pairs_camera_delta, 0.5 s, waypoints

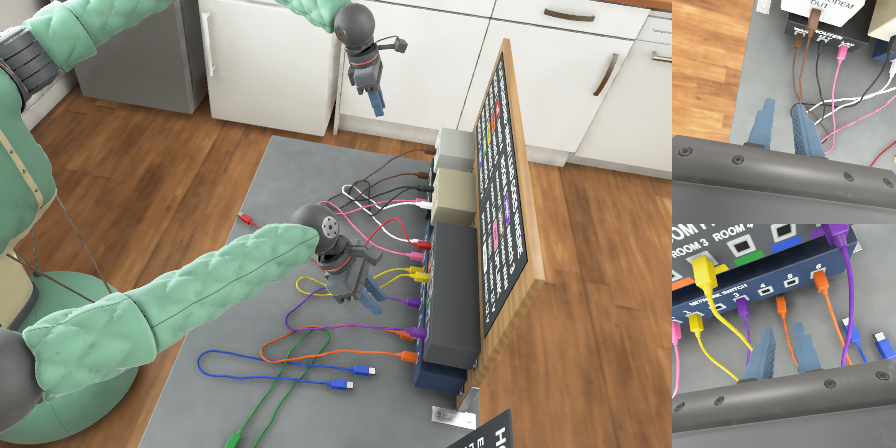R 79 150 982, 56 68 47, -26 69 -68, 22. L 105 -280 1232, 31 70 64, -16 71 -69, 22. Camera 902, 8 -69 -72

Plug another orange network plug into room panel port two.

R: position x=+32 y=+38 z=+26 rotation rx=-0.8 ry=+0.6 rz=+1.3 | L: position x=-1 y=+0 z=-1 rotation rx=+0.0 ry=+0.1 rz=+0.0
